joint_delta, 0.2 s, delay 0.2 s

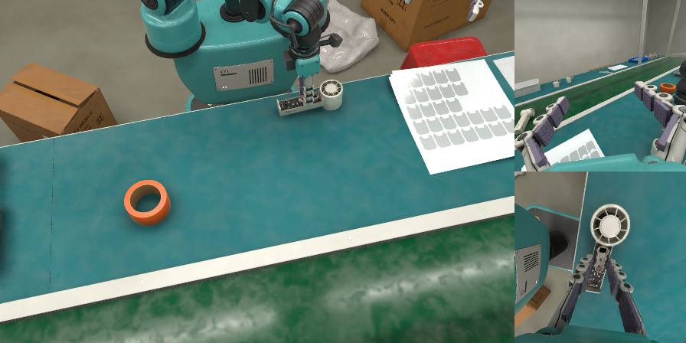R joints -47 16 140 3 87 -47, 310 137 804, 0 7 -100, 100 6 0, 28. L joints 73 3 136 86 101 95, 358 390 1067, 88 -48 -7, -47 -88 11, 116. Torso joints 22. Camera 1051 -67 1714, -51 4 -86, 16 99 -4

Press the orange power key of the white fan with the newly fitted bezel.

R503479479500500497500
